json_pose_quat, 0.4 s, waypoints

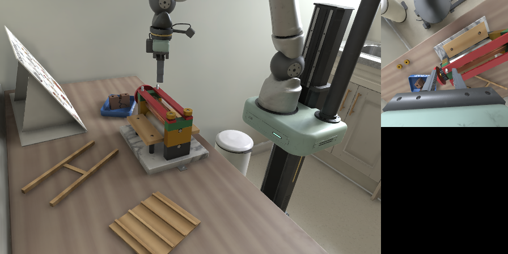R 478 -130 193, 1 0 -100, 43 90 1, 38. Base. Camera 851 637 506, -48 -72 -50, -86 51 8
{"arm": {"position": [0.478, -0.130, 0.193], "rotation": [0.002, 0.221, 0.975, 0.002], "gripper": 0.038}, "base": [0.000, 0.000, 0.000]}

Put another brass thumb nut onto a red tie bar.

{"arm": {"position": [0.449, -0.222, 0.173], "rotation": [-0.001, -0.014, 1.000, 0.000]}}
